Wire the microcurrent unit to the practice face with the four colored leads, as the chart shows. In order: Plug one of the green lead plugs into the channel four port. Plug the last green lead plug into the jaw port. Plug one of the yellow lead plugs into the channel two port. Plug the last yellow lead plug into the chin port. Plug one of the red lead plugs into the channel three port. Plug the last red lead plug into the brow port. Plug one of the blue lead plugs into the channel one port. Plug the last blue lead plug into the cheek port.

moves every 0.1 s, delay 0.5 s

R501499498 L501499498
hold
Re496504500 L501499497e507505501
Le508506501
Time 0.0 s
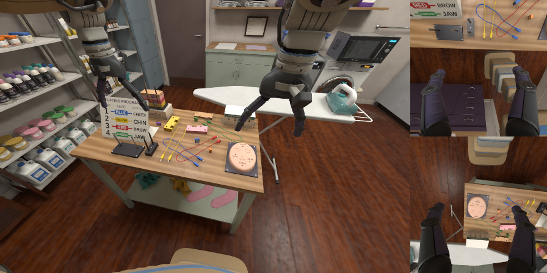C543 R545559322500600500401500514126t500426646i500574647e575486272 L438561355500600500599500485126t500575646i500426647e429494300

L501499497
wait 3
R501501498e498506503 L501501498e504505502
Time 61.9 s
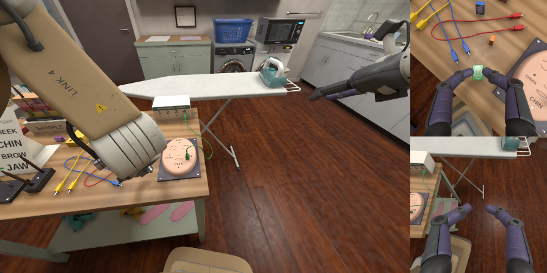C543 R580543335492570571599500511026t500478646i500521646e626498252 L448602317457583537565499576015t500515645i500483646e449499302

L499501499
Lt500488495
L499499499
hold
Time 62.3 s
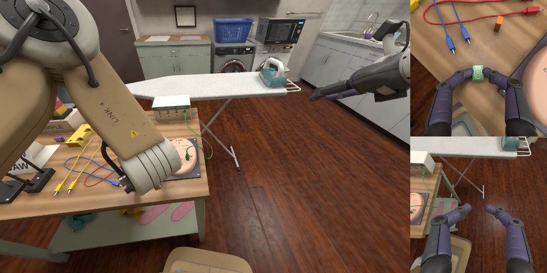C543 R580543335492570571599500511026t500478646i500521646e626498252 L449611315456582536563500577016t500515645i500483646e457508305

hold
L498499499
L497500500
hold
Lt500486494i500522491
Lt500483493i500526489
Lt500480491i500530486
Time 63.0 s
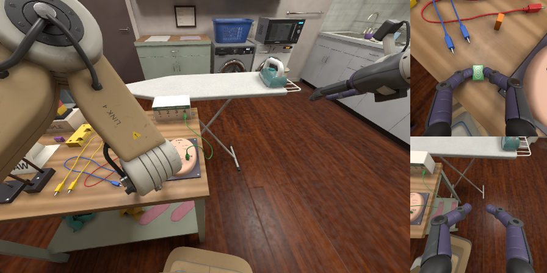C543 R580543335492570571599500511026t500478646i500521646e626498252 L449612315456583536563500577016t500516645i500483646e457509306

Lt500489495i500517493
Lt500499500i500502500
Lt500502500i500498500
Lt500504500i500496500
Lt500508500i500492500
Lt500510500i500491500
Lt500510501i500490501
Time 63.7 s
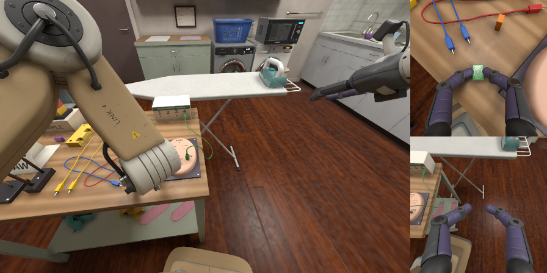C543 R580543335492570571599500511026t500478646i500521646e626498252 L449612315456583536563500577016t500516645i500483646e457510306

Lt500508501i500492501
L499496499500500499500i500494501
L499490499499500498500t500501500i500501500
L499488500496499495500t500490498i500514497
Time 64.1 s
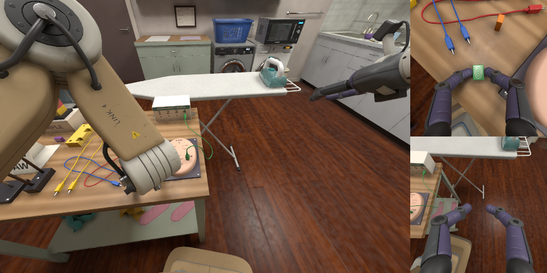C543 R580543335492570571599500511026t500478646i500521646e626498252 L449612315456583536563500577023t500520645i500480646e457510306

L498491500492499491500t500480494i500528490
L497495501490500487500t500497499i500505499
L496496501489500486500t500506502i500491503
L497497501488500486500
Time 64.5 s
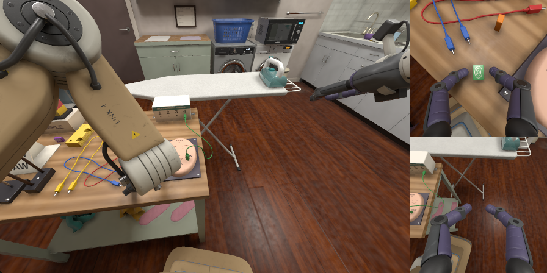C543 R580543335492570571599500511026t500478646i500521646e626498252 L449611315457583536563500577042t500530646i500471647e456509306

L498497501488500486500e440509497
L498497501488500485500e439517495
L497498500489500485500e444521493
L497498500489500485500
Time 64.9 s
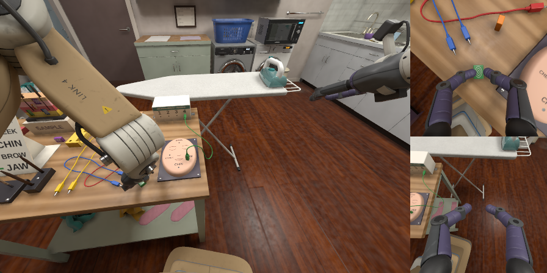C543 R580543335492570571599500511026t500478646i500521646e626498252 L449608316467590527563500578010t500516642i500490641e441503306

L497498501489500485500
L498498501488500486500
L498498501488500486500
L498498501489500486500
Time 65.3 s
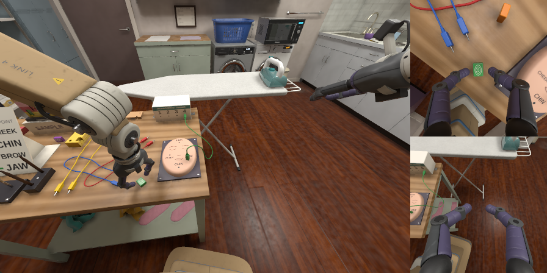C543 R580543335492570571599500511026t500478646i500521646e626498252 L449607316486599510563500578035t500526646i500475647e416506305

L498498500489500485500
L497498500488500485500e484522496
L498498501488500486500
L498499501488499486500
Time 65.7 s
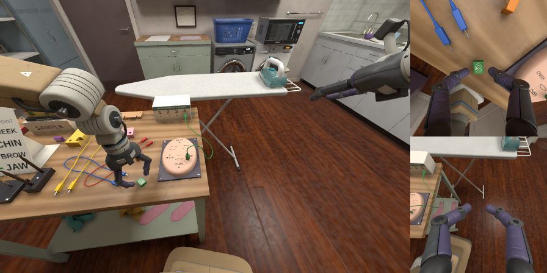C543 R580543335492570571599500511026t500478646i500521646e626498252 L449607316508600494563500578036t500526646i500474647e399513300

L498499500489499486500
L498498500490500487500
L499498500492500490500
L500499500495500494500
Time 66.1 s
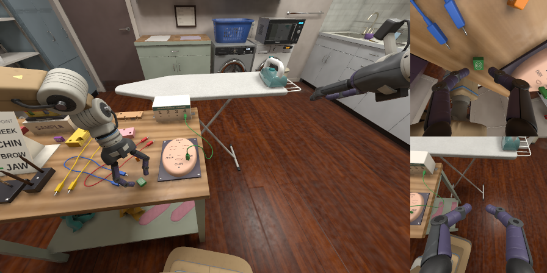C543 R580543335492570571599500511026t500478646i500521646e626498252 L448606316528593477563500577036t500526646i500474647e390520297

L500499499498500497500
hold
hold
hold
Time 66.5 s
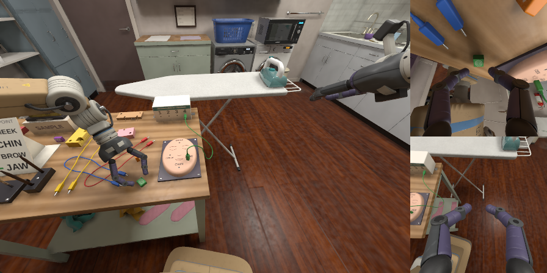C543 R580543335492570571599500511026t500478646i500521646e626498252 L448606316546581463563500578036t500526646i500474647e388526297

hold
hold
L502498499
hold
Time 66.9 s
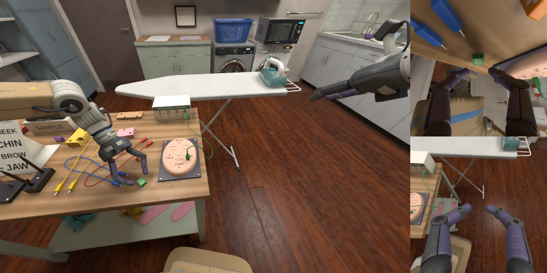C543 R580543335492570571599500511026t500478646i500521646e626498252 L448606316551576459563500578036t500526646i500474647e388528298

hold
hold
hold
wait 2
L499504499
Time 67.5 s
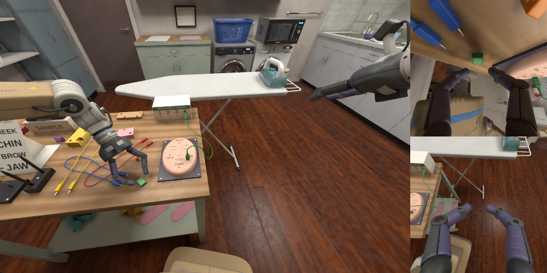C543 R580543335492570571599500511026t500478646i500521646e626498252 L448606316550576459563500578036t500526646i500474647e388528298

L497509500500501501500
L498511500
L500509499
L500507499
L500505499
L500503499
hold
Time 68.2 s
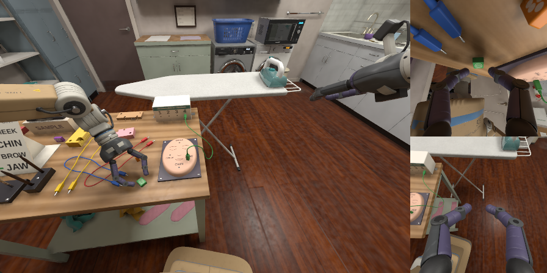C543 R580543335492570571599500511026t500478646i500521646e626498252 L447609317550576459563500577036t500526646i500474647e389528298

hold
Lt500496500i500505500
hold
Lt500495500
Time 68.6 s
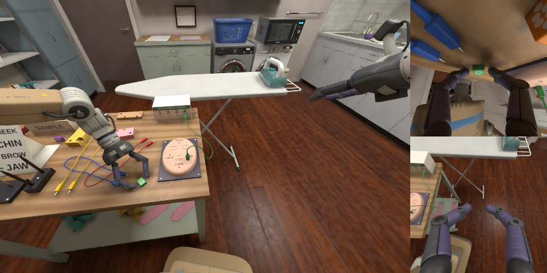C543 R580543335492570571599500511026t500478646i500521646e626498252 L447612317550576459564501577036t500526646i500474647e390530299

Lt500495500i500506500
Lt500495500i500506500
Lt500495500
Lt500495500i500506500
Lt500495500i500506500
Lt500499499i500502499
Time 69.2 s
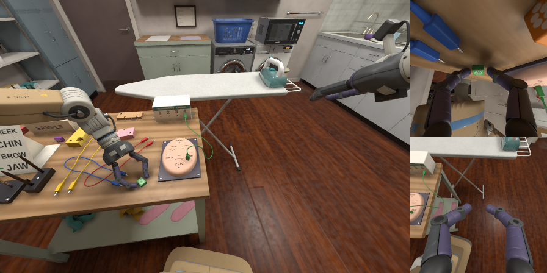C543 R580543335492570571599500511026t500478646i500521646e626498252 L447612317550576459564500577029t500523646i500478647e390530299

Lt500488495i500517493
Lt500478489i500531483
Lt500470484i500540474
hold
Li500539475
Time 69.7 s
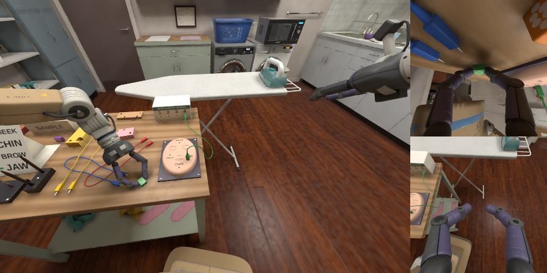C543 R580543335492570571599500511026t500478646i500521646e626498252 L447612317550576459564500577020t500519646i500483647e389530299

Lt500472486
hold
hold
L500488498
L499475500501500500500
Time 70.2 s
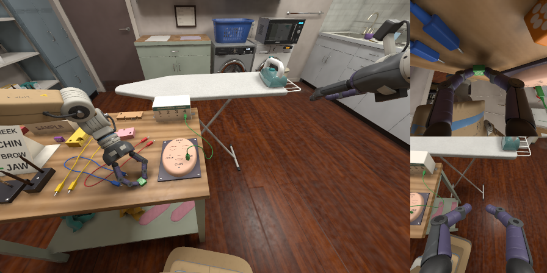C543 R580543335492570571599500511026t500478646i500521646e626498252 L447612317550576459564500577015t500517645i500485646e390530299

L495465506505501501500t500478490i500533482
L490463513510502502500t500484493i500525488
L484474523515504503500t500486495i500521491
L479488531519506504500t500483493i500525488e501492498
L477496534521507506500t500480491i500529485e501495499
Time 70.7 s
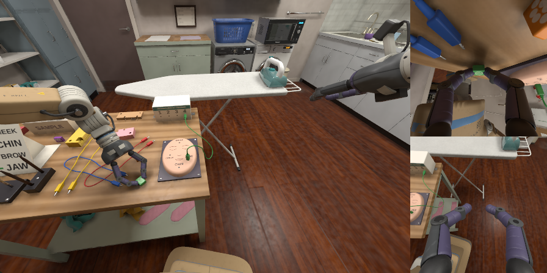C543 R580543335492570571599500511026t500478646i500521646e626498251 L447609317550577459563500577015t500517645i500485646e389530299

L475497535522507507500t500477489i500533482
L476497534522507507500t500474487i500536478
L477498534521507508500t500472485i500539475e497500497
L476498534521507509500
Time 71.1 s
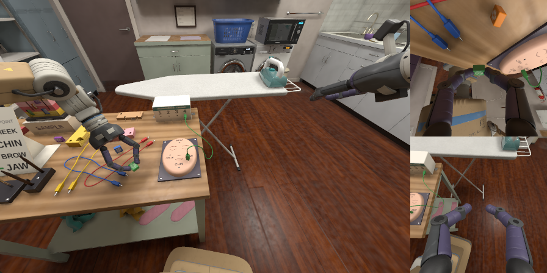C543 R580543335492570571599500511026t500478646i500521646e626498252 L442597325546584471566489574016t500517645i500485646e387522295

L476498535521507509500
L476497535522508509500e494507497
L475498535522508510500
L475498534521507511500
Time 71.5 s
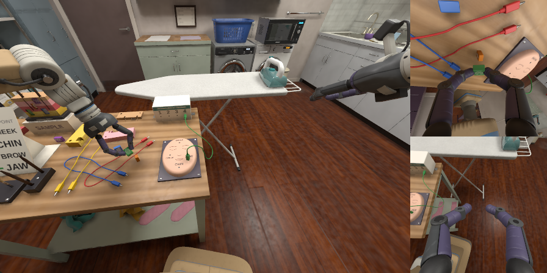C543 R580543335492570571599500511026t500478646i500521646e626498252 L430597342535594497576473559015t500517645i500485646e386519293

L477498534520507512500
L477498534520507512500
L476499535520506512500
L476499535520506513500
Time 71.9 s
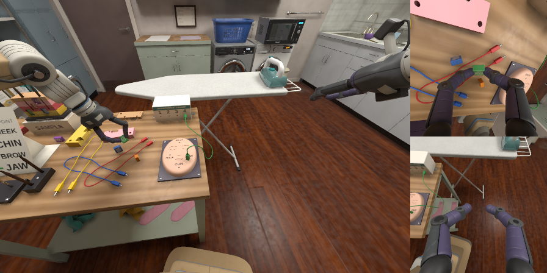C543 R580543335492570571599500511026t500478646i500521646e626498251 L421596356525595519585469543015t500516645i500485646e384521292

L476499535520506514500e497514501
L476499534519506514500
L476501534519506514500
L478508532518505514500
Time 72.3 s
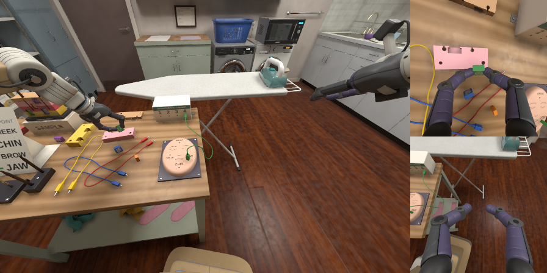C543 R580543335492570571599500511026t500478646i500521646e626498251 L410596371513589543593474526015t500516645i500485646e383523291

L481518527515503512500
L489526516509502507500
L496529505505501503500
L501521499
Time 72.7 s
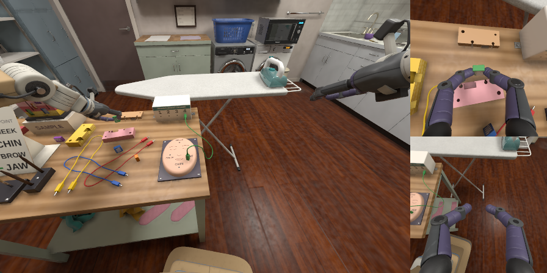C543 R580543335492570571599500511026t500478646i500521646e626498251 L400596387502577564598487512015t500516645i500485646e381527291

L501512498
Lt500475488i500537478
L501500498t500481492i500530485
Lt500487495i500521490
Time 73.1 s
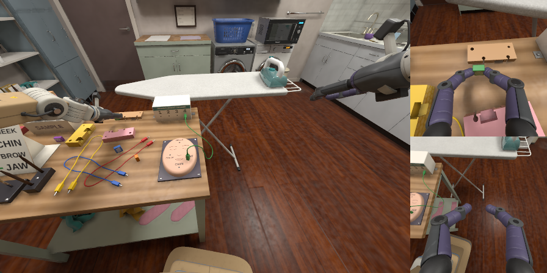C543 R580543335492570571599500511026t500478646i500521646e626498251 L393606397495565576600500506015t500516645i500485646e383536294

Lt500488496i500520492
hold
Lt500487495
hold
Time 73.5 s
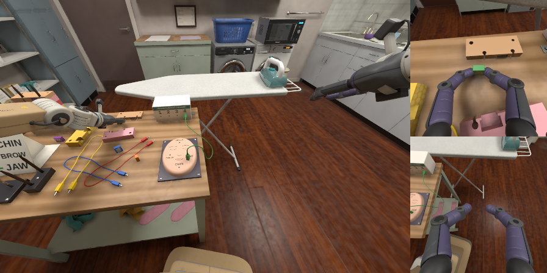C543 R580543335492570571599500511026t500478646i500521646e626498251 L393609397495564577600500506015t500517645i500485646e383538294

L501498499
hold
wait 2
L501499498
hold
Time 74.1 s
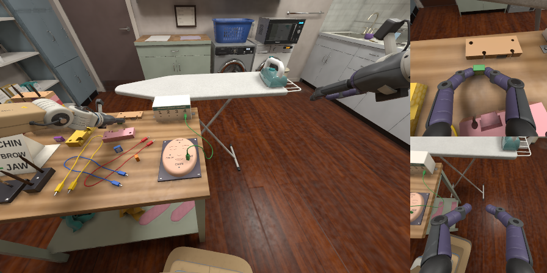C543 R580543335492570571599500511026t500478646i500521646e626498251 L393609397495564577600500506017t500518646i500485646e383538294

L501500499
L501500499
L501500499
hold
L500500498
L500501499
L501498499t500484493i500523489
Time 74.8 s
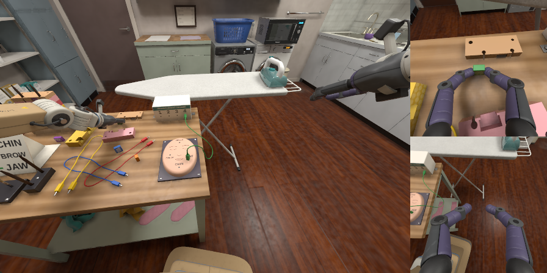C543 R580543335492570571599500511026t500478646i500521646e626498251 L393610397495564577600500506017t500518646i500485646e383538294

Lt500482492i500525487
hold
L500498499
hold
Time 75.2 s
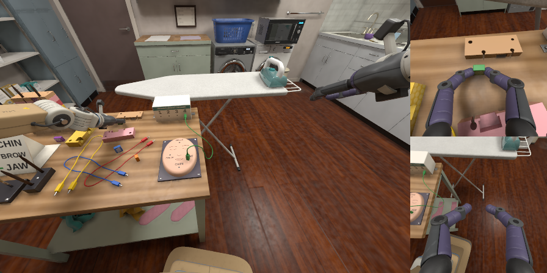C543 R580543335492570571599500511026t500478646i500521646e626498252 L393610397495564577600500506017t500518646i500485646e383538294

hold
Lt500486495i500521491
Lt500495498i500508497
Lt500501500i500499500
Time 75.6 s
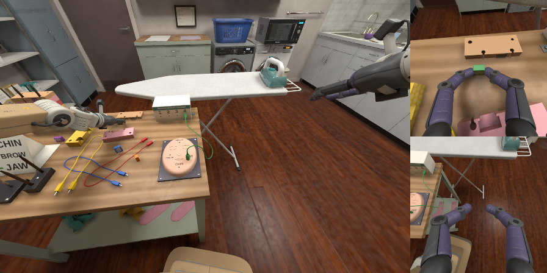C543 R580543335492570571599500511026t500478646i500521646e626498251 L393610397495564577600500506016t500517646i500485646e383538294

Lt500503500i500497500
Lt500505500i500496500
Lt500506500i500493500
Lt500504500
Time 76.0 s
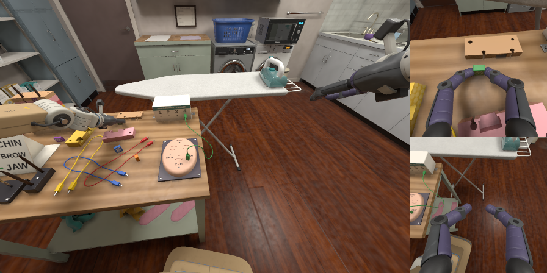C543 R580543335492570571599500511026t500478646i500521646e626498251 L393610397495564577600500506016t500518646i500485646e383538294

Lt500501500i500496500
L501497499t500502500i500496500
L501489499
L501478498
L504465496
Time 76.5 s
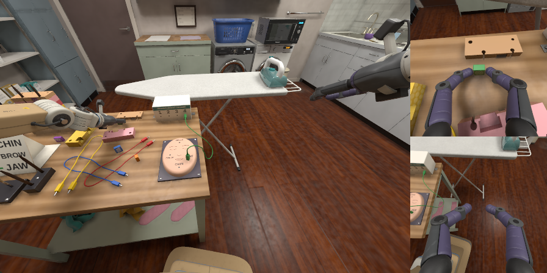C543 R580543335492570571599500511026t500478646i500521646e626498251 L393610397495564577600500506026t500523646i500480646e383538294

L510456493499502500500
L521457486498504500500
L531464480497506501500
L537467476497507501500
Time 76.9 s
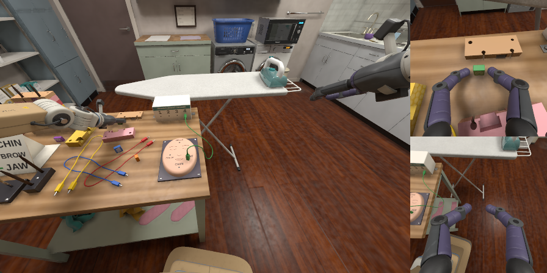C543 R580543335492570571599500511026t500478646i500521646e626498251 L393608397495564577600500506034t500526646i500475647e383537294

L538468475498507501500
L538469475498507500500
L538469475498507500500
L538470475497507500500e508479501
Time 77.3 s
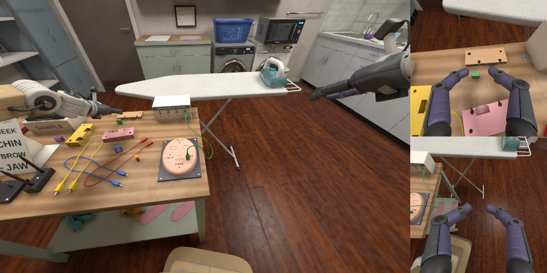C543 R580543335492570571599500511026t500478646i500521646e626498251 L398593394498565576600499503036t500526646i500474647e380531290

L538470476497507501500
L539469475498507501500
L539469475498508500500
L538470475498508500500
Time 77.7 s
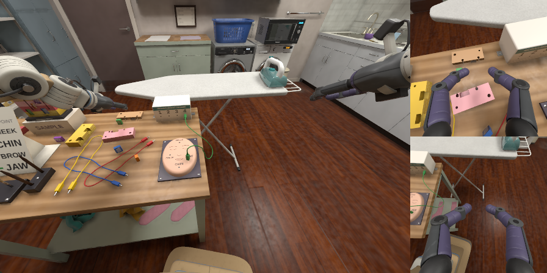C543 R580543335492570571599500511026t500478646i500521646e626498252 L413581384504566575600501494036t500526646i500474647e379525287

L539469475498508500500
L539469475499507500500
L538470475499507500500e517475500
L538469474499508500500e518474499
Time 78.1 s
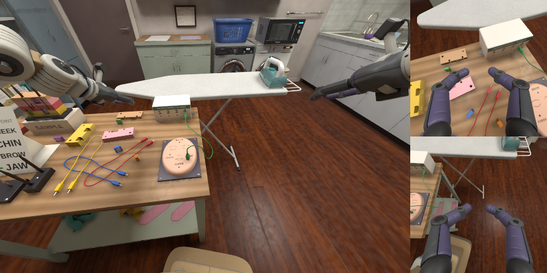C543 R580542335492570571599500511026t500478646i500521646e626498251 L429568374511568572599501483036t500526646i500474647e381516286

L537470476499508500500e518477499
L529477481499506499500e515483499
L521483486500504499500
L512489491
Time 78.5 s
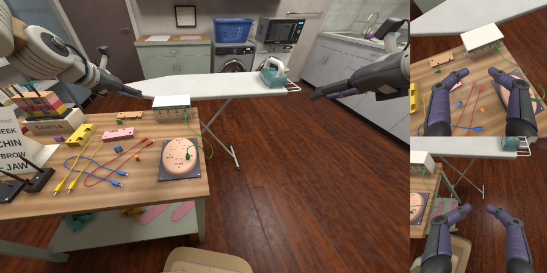C543 R580542335492570571599500511026t500478646i500521646e626498252 L444556364519569570596501473036t500526646i500474647e386508287

L504495496500501500500
hold
hold
hold
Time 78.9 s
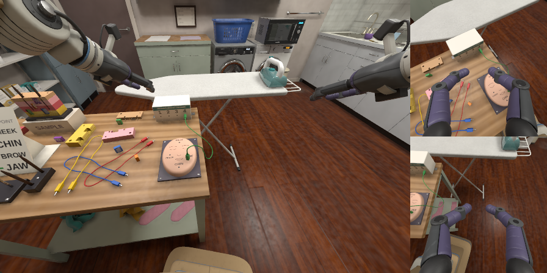C543 R580543335492570571599500511026t500478646i500521646e626498252 L459545355526570567593501464036t500526646i500474647e393499286

hold
hold
L499499498
hold
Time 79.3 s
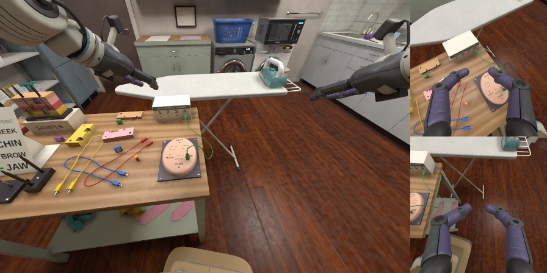C543 R580543335492570571599500511026t500478646i500521646e626498252 L462542353527570566592500462036t500526646i500474647e394497285

hold
L500499499
hold
B500502502
B499510509
B497523520
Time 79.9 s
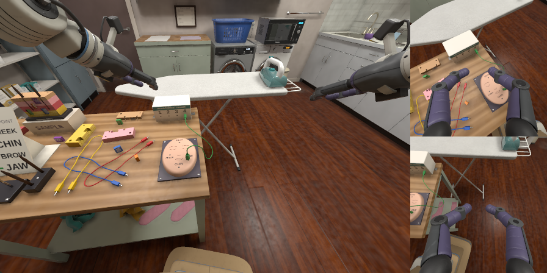C543 R580543335492570571599500511026t500478646i500521646e626498252 L462543353527570566592500462036t500526646i500474647e394497285

B494535532
B492546542
B491554549
B491559554
B490562557
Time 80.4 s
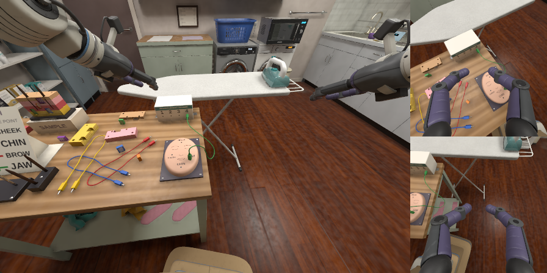C543 R580543335492570571599501511026t500478646i500521646e626498251 L462542353527570566592501462036t500526646i500474647e394497286

B489561556
B489561555
B491554550
B493545541
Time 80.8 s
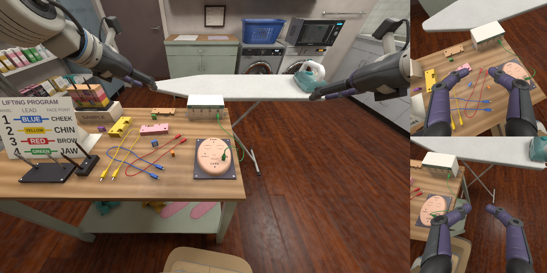C543 R579543335492570571599500511026t500478646i500521646e629498249 L462543353527570566592500462036t500526646i500474647e398497287

B495535531
B497523521
B498510510
B501509508
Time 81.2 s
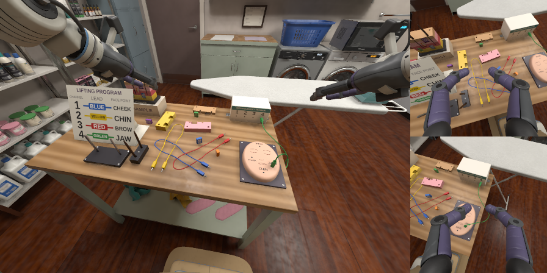C543 R580543335492570571599500511026t500478646i500521646e630498249 L462543353528569566592500462036t500526646i500474647e399497287

B505517516
B508530528
B510541538
B512550547
